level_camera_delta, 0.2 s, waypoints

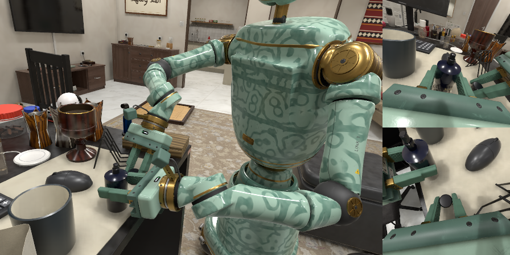R -114 338 480, -28 83 -49, -88 -1 47, 28. L -138 306 393, -94 19 30, 30 -1 95, 45. Camera 1122, 3 38 92, 100 -9 0

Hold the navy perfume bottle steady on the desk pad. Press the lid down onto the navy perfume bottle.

R500500500500500500472 L500500500500500500490
